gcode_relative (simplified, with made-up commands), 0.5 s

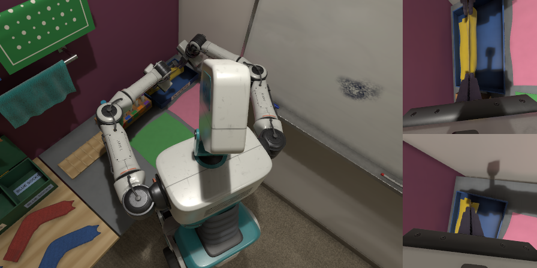R 727 -210 820, 46 11 -88, -79 -40 -47, 2. L 647 -27 821, 51 0 -86, -77 -46 -45, 2. Base. Camera -209 239 1799, 44 -30 -85, -46 -89 8

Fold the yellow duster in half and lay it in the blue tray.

T1 G91 G1 X-13.3 Y-6.1 Z-23.9 A-1.4 B5.0 C-0.7 S0.0
T2 G91 G1 X-12.9 Y-6.4 Z-23.6 A-0.9 B4.6 C-1.1 S0.5
